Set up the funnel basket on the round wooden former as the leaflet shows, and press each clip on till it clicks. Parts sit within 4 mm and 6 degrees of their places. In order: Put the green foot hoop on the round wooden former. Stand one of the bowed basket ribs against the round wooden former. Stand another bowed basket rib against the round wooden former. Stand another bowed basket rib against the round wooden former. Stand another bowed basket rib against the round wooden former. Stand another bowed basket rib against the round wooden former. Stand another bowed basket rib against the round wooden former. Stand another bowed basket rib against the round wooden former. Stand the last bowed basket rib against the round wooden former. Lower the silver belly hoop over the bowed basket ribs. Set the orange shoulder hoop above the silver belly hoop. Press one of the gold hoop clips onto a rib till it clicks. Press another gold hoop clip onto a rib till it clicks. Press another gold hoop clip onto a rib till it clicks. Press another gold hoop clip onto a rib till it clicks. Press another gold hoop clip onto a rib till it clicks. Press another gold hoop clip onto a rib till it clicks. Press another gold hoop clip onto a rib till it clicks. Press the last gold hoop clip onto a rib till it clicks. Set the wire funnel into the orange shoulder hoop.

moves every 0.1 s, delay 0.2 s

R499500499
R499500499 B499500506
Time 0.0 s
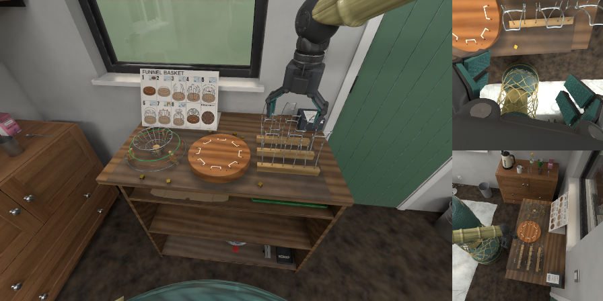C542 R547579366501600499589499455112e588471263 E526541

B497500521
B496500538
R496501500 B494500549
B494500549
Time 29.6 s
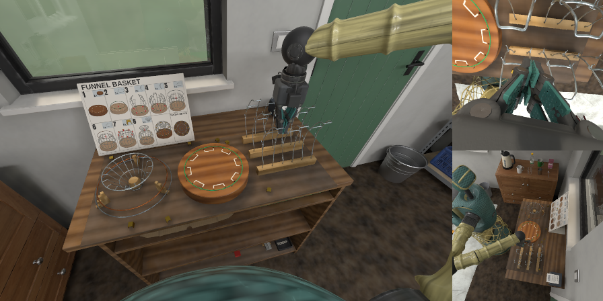C545 R546599377502600498600499505001e638507309 E491544

R477482498500488500500e486492508
R463492498500481500500e478491517
R453497496500475500500e471492524
R447500495500472501500e468494526
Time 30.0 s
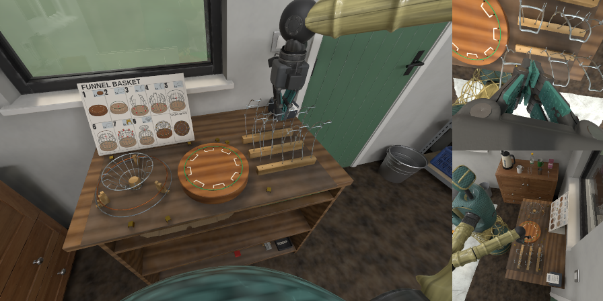C545 R541587376502600498599498514001e635503309 E491544

R446500495500471501500e466495527
R446500495500471501500e465497527
R445500494501470502500e465499527
R445501494501470502500e464501526
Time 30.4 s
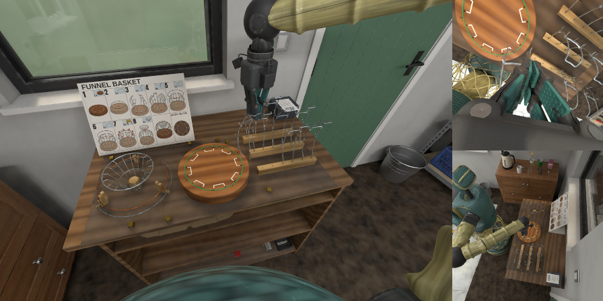C545 R520586375503600499586498552001e621499320 E491544

R445501495500471501500e462502526
R445500495500471501500e460504526
R445500495500470502500e460505524
R446500494500470502500e460506523
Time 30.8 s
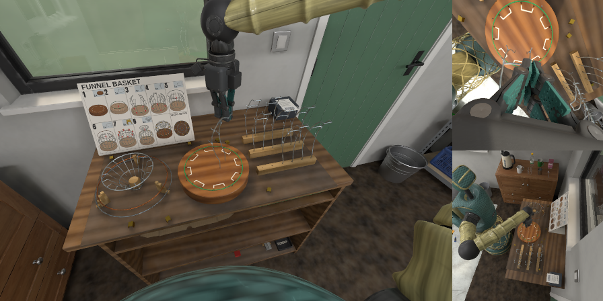C545 R496586373502600500555499584001e604499332 E491544

R449500495500472501500e461508522
R457502496500477501500e466509518
R466505497500482501500e474509514
R480509498500489501500
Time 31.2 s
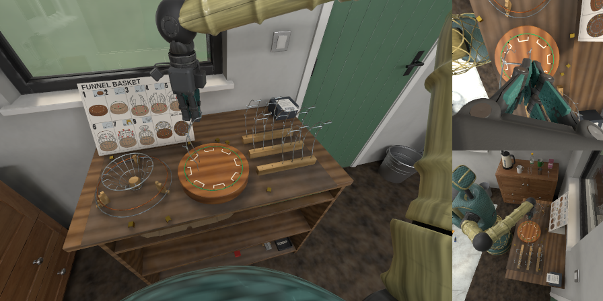C545 R473586371501600500514500599001e586501342 E491544

R491513499500495501500
R497509500500498501500
R500503500
hold
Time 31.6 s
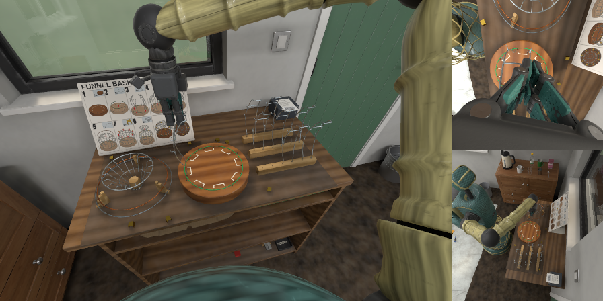C545 R463590370501600500496500600001e578504346 E491544

hold
R499503501
R498507501501499500500
R498509501
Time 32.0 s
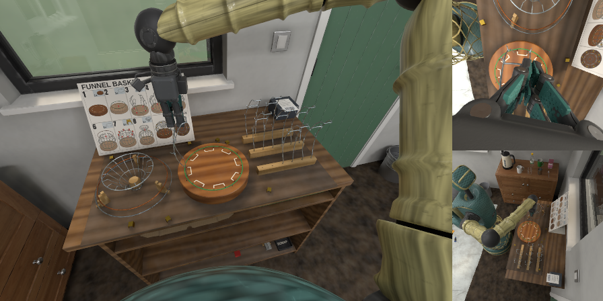C545 R463591370500600500495500600001e578505347 E491544

R499508500
R500511500
R500514500
R500515500e499507506
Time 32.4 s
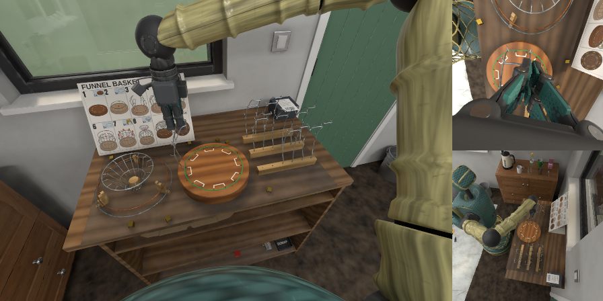C545 R463594370500600501495499600001e577505347 E491544

R500513499e500507505
R500508499
R500502500
hold
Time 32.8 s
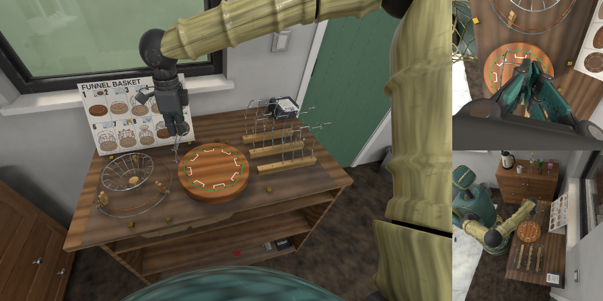C545 R463600370500600501494499600001e576508349 E491544

hold
R500500500500501500510
R500500500500500500508
R500500500500500500500
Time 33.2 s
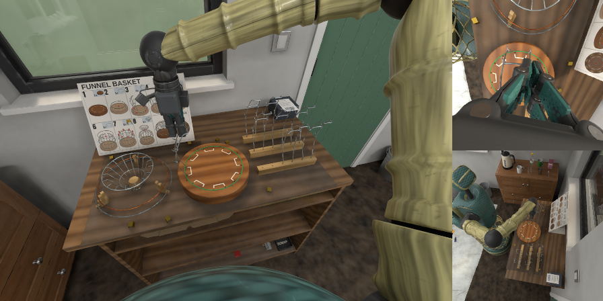C545 R463601370500600501495499600001e576508349 E491544

hold
R500498500
R500491499
R500482499
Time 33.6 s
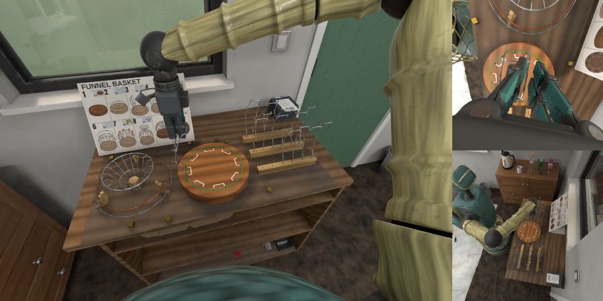C545 R463601370500600501495499600014e576508349 E491544

R500474500e504492494
R502470500500501500503e505492493
R509477503500505500500
R518488506500510499500
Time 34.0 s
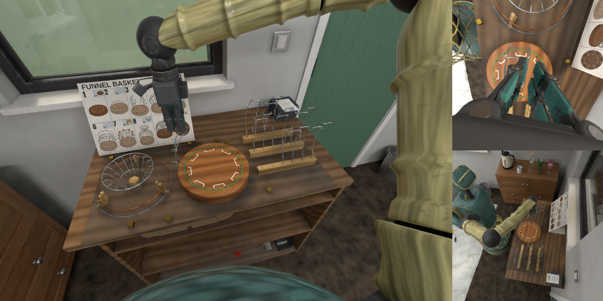C545 R463592370500600501495499600014e577506347 E491544

R529495510499517499500
R539498514499523500500e531497488
R546500516500526500500e535499487
R549501517500527499500e535497484
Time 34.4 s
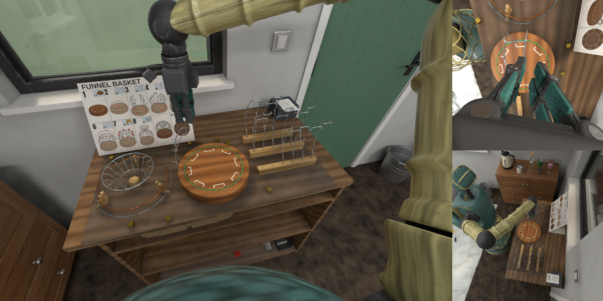C545 R473587374501600500515500599017e584502343 E491544

R548500517500528499500e533497483
R548500516500528499500e532498482
R549500516499528499500e531499482
R550500517499528499500e530500482
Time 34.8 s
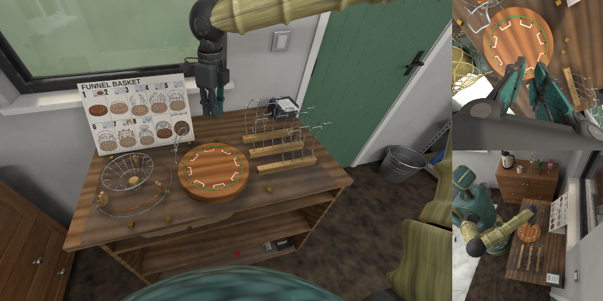C545 R494588381501600500553500585017e599501336 E491544

R549500518500528499500e528501483
R548501518500528499500e526502483
R548501519499528499500e524502484
R547502520499528499500e521503486
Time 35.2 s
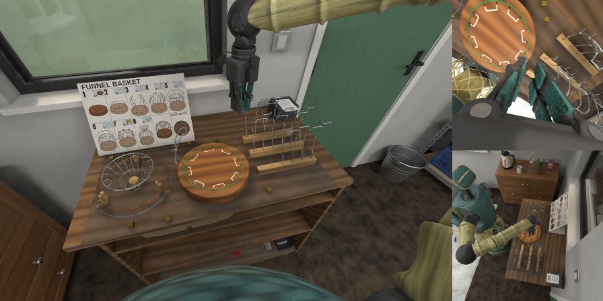C545 R515588388501600499584500555017e613502328 E491544

R542502520500526499500e517503489
R536503518500522499500e513503492
R526502514500516499500e508502495
R516502509500511499500
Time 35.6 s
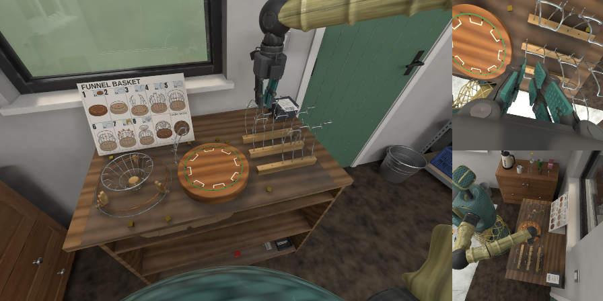C545 R535589396500600498598500518017e623504322 E491544

R507501504
hold
hold
hold
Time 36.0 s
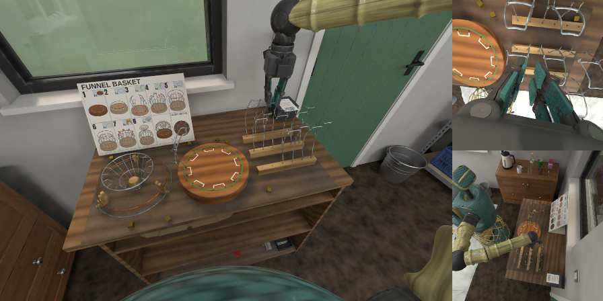C545 R541590400500600497600500504017e626504320 E491544

hold
R499507500
R498515500
R498522499
R498525499e499507508
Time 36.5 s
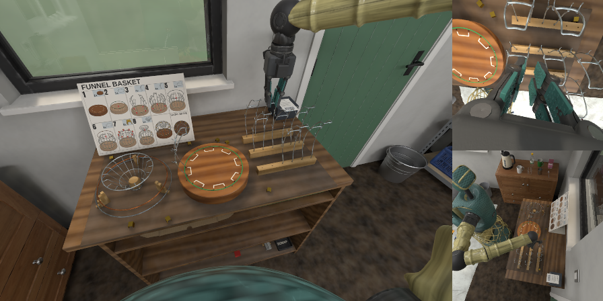C545 R541591400501600498600499505017e625504321 E491544

R499522499500500499500e500508507
R500516500
R500508500
hold
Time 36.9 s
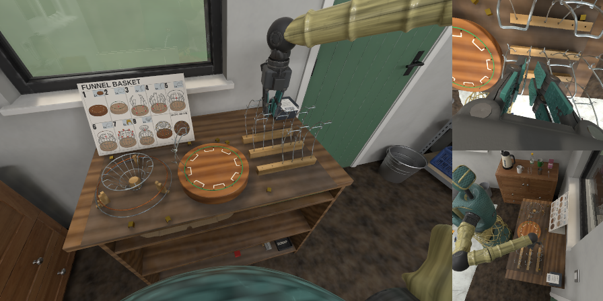C545 R540601400501600497600499505017e625507324 E491544

hold
R499500500500500500483
hold
hold
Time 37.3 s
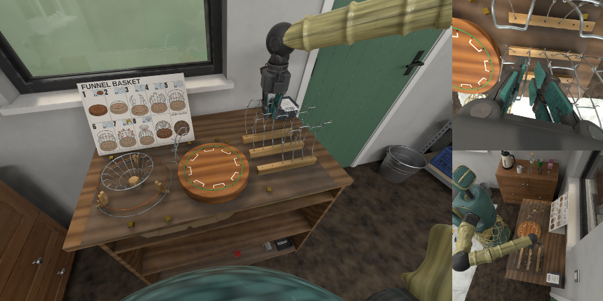C545 R541603400502600497600499505017e625507324 E491544

R500499499
R500498499
R500490500
R499480500
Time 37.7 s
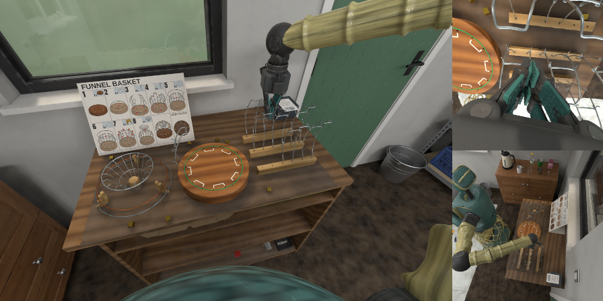C545 R541603400501600497600499505001e625507324 E491544

R497469500e499491493
R494463500e497489493
R484470500500500500500e490488498
R472482499e481488505
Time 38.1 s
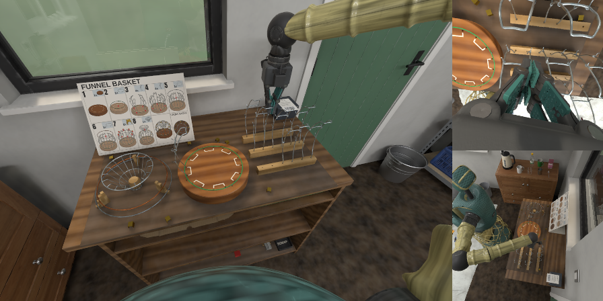C545 R540595400501600497600499505001e625505322 E491544

R458493499501500500500e472489511
R449498498e465489515
R445499497e461490517
R444499497501500501500e460491516
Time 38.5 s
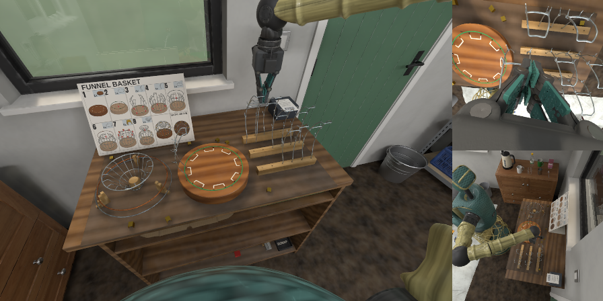C545 R529586400501600498600499505001e617500324 E491544

R444500497e460492515
R446501497e460494514
R453502498501500501500e465496513
R462504498
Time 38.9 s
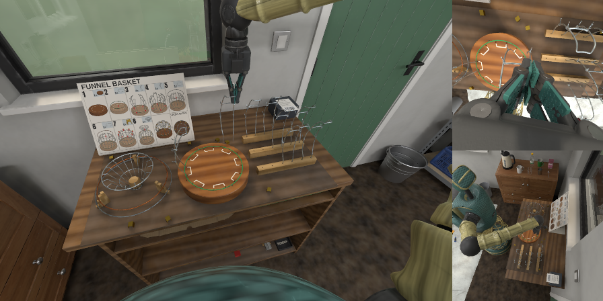C545 R505586399502600499600499505001e599496331 E491544

R477509499
R489513499
R496509500
R499503500500500501500
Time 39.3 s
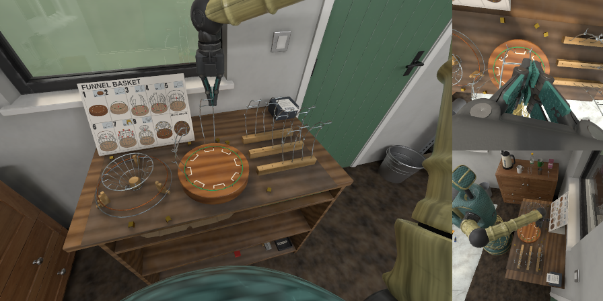C545 R489588398501600500600499504001e585495336 E491544

hold
hold
R500503499
R500506499501500500500
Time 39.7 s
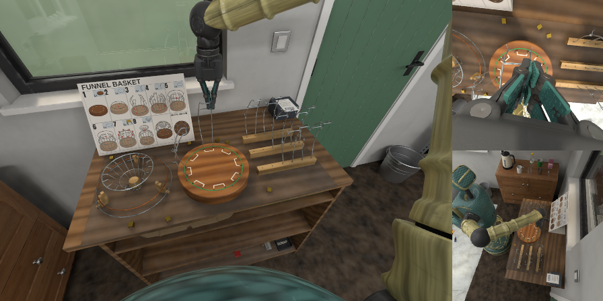C545 R488591398500600500600500504001e585495337 E491544

R500508499
R500509499
R500512500e500506505
R500515500e500507506
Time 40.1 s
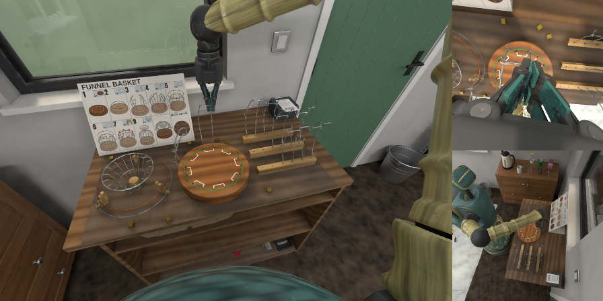C545 R488593398500600501600500505001e585495337 E491544

R500515500e499506505
R499512500e499504504
R499507500
hold
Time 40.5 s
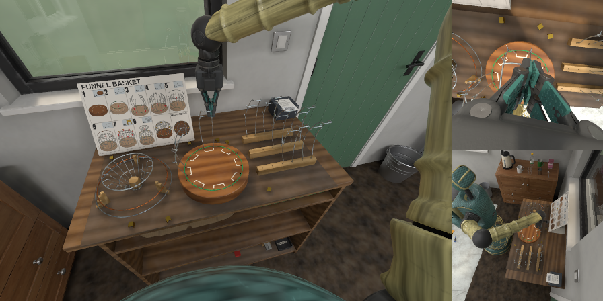C545 R488599398500600500600500505001e584498339 E491544

hold
hold
R500499499500500500510
R500500499500500500508
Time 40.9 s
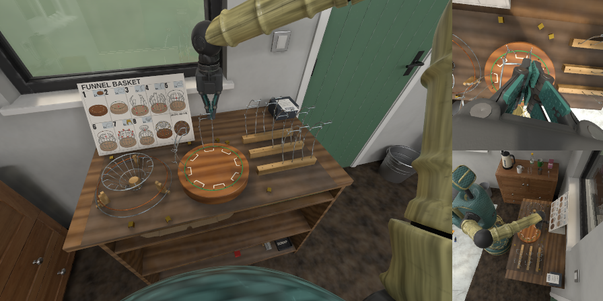C545 R488601398500600500600500505001e584498340 E491544

R500500500
hold
R500495500
R499487500
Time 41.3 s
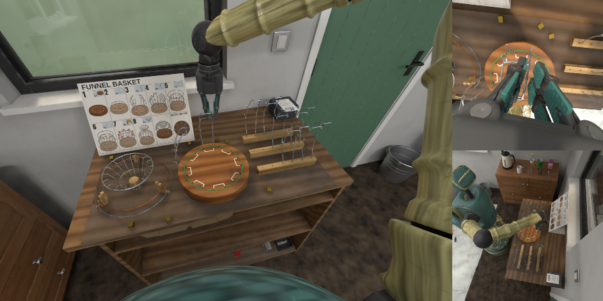C545 R488601398500600500600500505014e584498340 E491544

R500477500
R501470500e504492491
R506473502500500500503e508495493
R514484507500500500503e511500496
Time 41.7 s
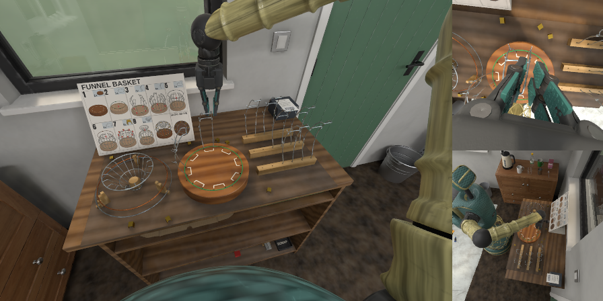C545 R488596398500600500600500505014e584496338 E491544

R524493514e517504498
R536499520499500500500e523509499
R543502523e526511499
R546503524499500499500e526513499
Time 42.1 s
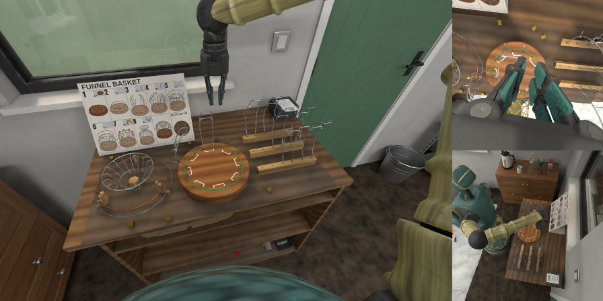C545 R494588401500600501600500505017e590496336 E491544

R546502525499500499500e525513499
R545502525e524512499
R544502524e521512499
R542503523e519512499
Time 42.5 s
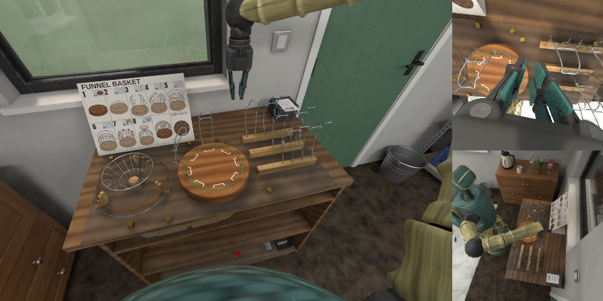C545 R513588411500600499600500505017e601501335 E491544

R535502519499500499500
R524501513
R513500507
hold
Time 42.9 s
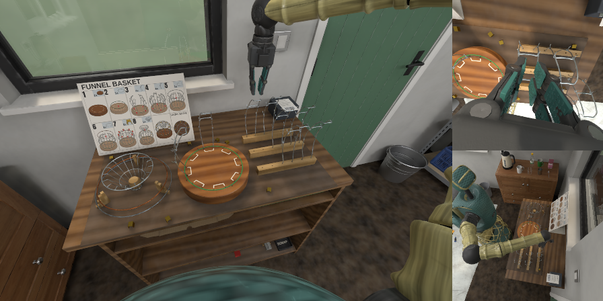C545 R531590421500600497600500505017e610506334 E491544

R500499500
hold
hold
hold
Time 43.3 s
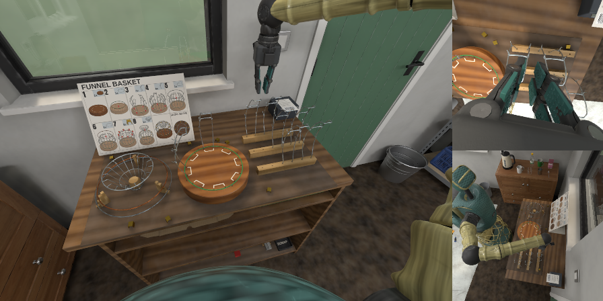C545 R535590423501600497600500505017e611507334 E491544

hold
hold
R499499500
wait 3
R499507499
R499515499
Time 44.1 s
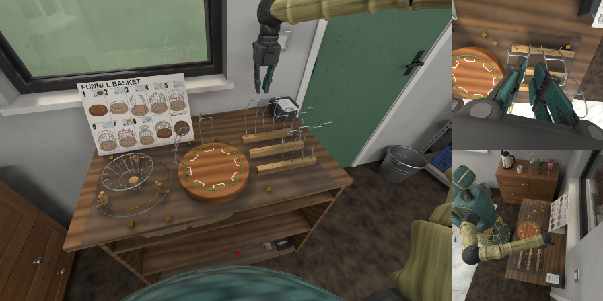C545 R535590423501600497600499505017e611507334 E491544

R499522499e502508505
R499524499e502509506
R500522499e501507505
R500516500501500500483e500505504
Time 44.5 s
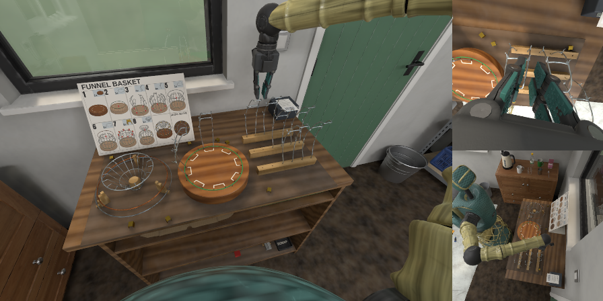C545 R535597423501600497600499505017e611508336 E491544

R499508499e501503502
R499502499
R499500499500500500500
R499498500
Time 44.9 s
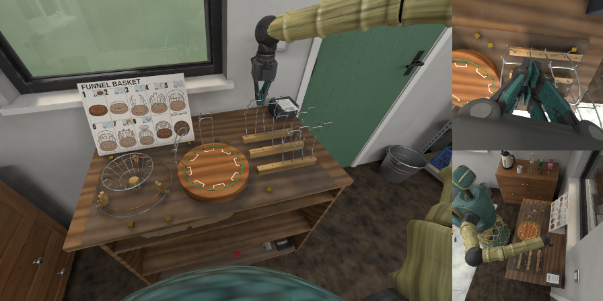C545 R535603423501600498600499505002e611511337 E491544

R499491500
R499481500
R499469499500499500500e500491493
R498463497500497500500e500491492
R495471492500491500500e502493493
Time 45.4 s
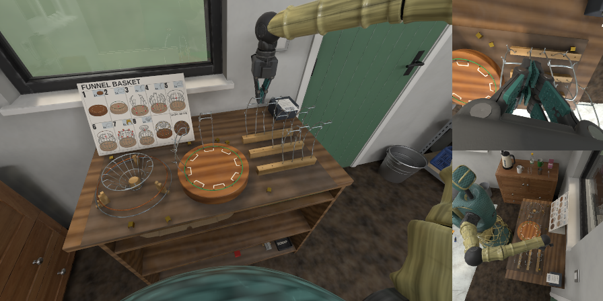C545 R534599423501600498600499505001e611509336 E491544

R491481486500483500500e504495494
R488491478500475499500e507499495
R485497473500469500500e509502496
R484500471500467500500e509504497
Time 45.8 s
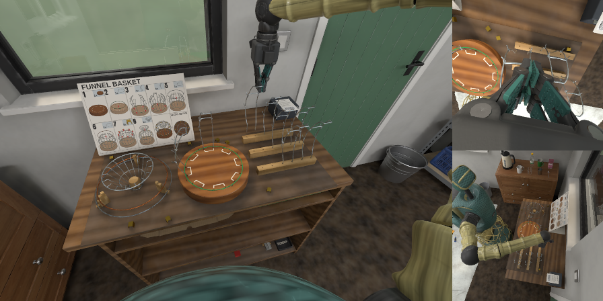C545 R533587419501600498598499519001e612506333 E491544

R483500471500467500500e509504497
R483501471500467500500e508505498
R483500471500467501500e508505499
R484500471500467501500e507505499
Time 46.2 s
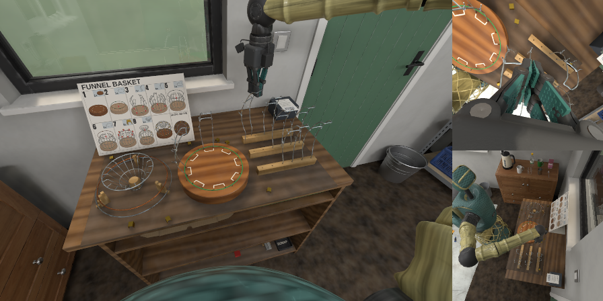C545 R526586408502600500578499562001e616507331 E491544

R484500470500467500500e506505500
R484500470499467500500e504505501
R484499471499467500500e503506502
R484499471500467500500e503506503
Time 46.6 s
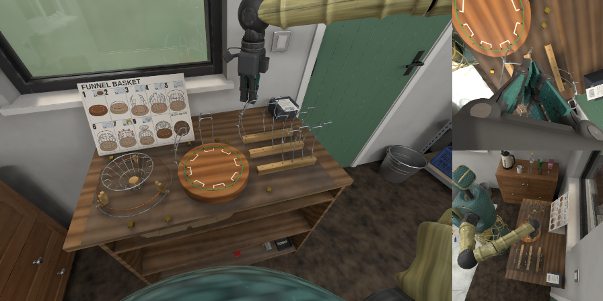C545 R519586395502600501539498592001e618509331 E491544

R484500471500467501500e502505503
R483500471499467501500e501505504
R483500471499467500500e499506505
R484500471500467500500e498505505
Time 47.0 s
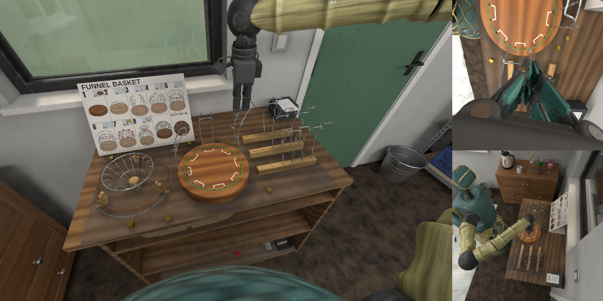C545 R512586382501600502490499599001e620511332 E491544

R484500471500467500500e498505505
R484499471499467501500e496505506
R484500471499467500500e495505507
R484500471499467500500e494504508
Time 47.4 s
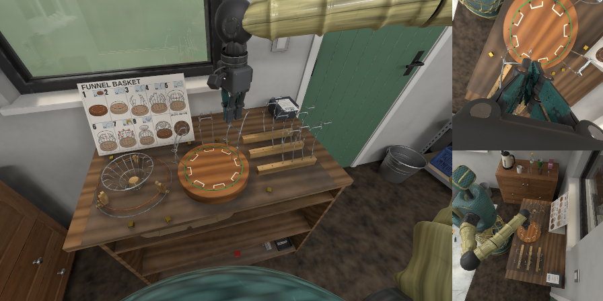C545 R505586370501600502443499582001e619513334 E491544

R484500471499467500500e492504508
R483500471499467500500e491504509
R483500472500468500500e490503509
R485502474500471500500e490503509
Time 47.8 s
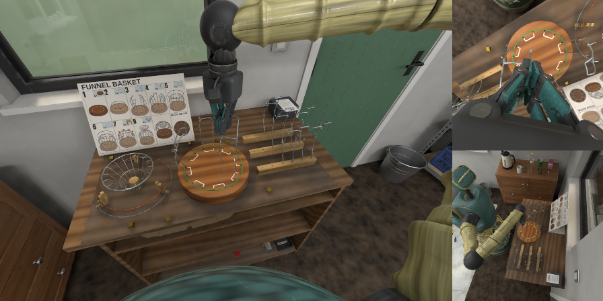C545 R498586357500600501410500544001e616515337 E491544

R488505478499476500500
R493509486499484500500
R496512494499492501500
R499509498
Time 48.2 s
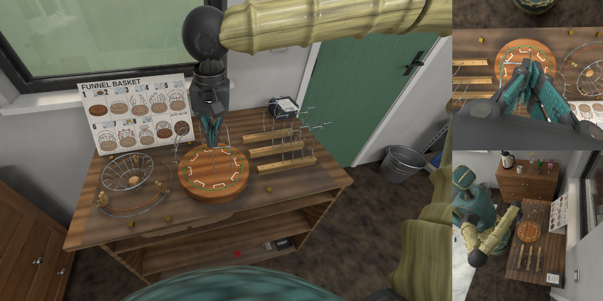C545 R492587346500600501400500503001e611516341 E491544

hold
hold
hold
R498503500500500499500
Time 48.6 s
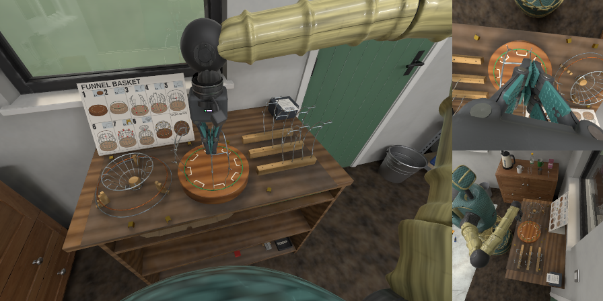C545 R491591345499600500400499495001e611517342 E491544

R497507500500500498500
R498508500
R499508500
R500511500
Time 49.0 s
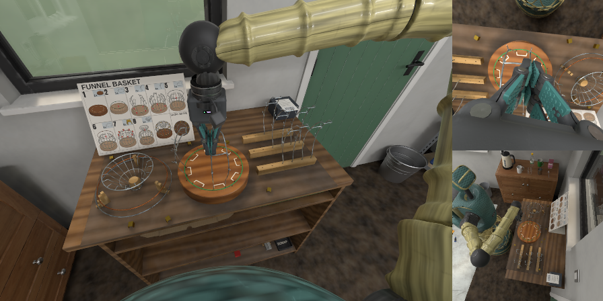C545 R490592345501600500400501495001e609517343 E491544

R500514500e499509506
R499515500
R500513500
R500507500
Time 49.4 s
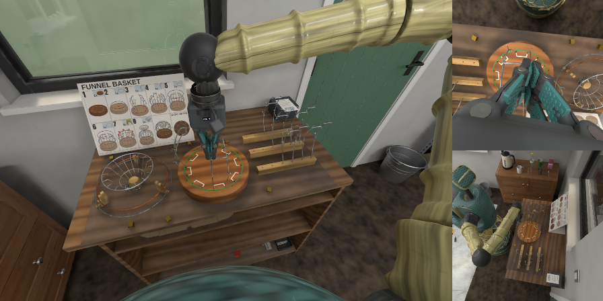C545 R490597345501600500400501495001e608519345 E491544

R500502499
hold
hold
R499500500500500500510
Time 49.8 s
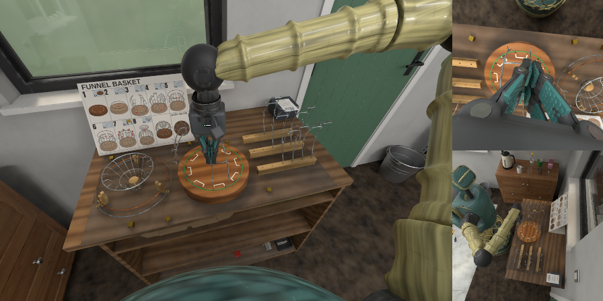C545 R490600345501600500400501495001e608521346 E491544

R500500500500500500508
R500500500
hold
R499498500
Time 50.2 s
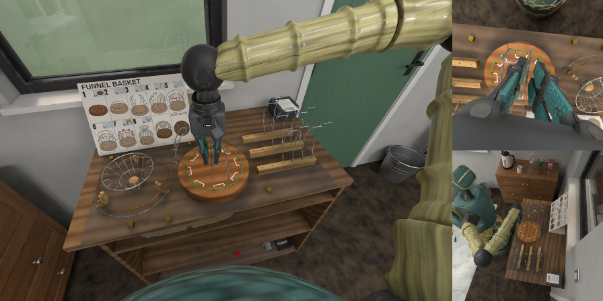C545 R490600345501600500400501495015e608521346 E491544

R499491500
R500483500
R501474500
R502470500500500500503e505492492
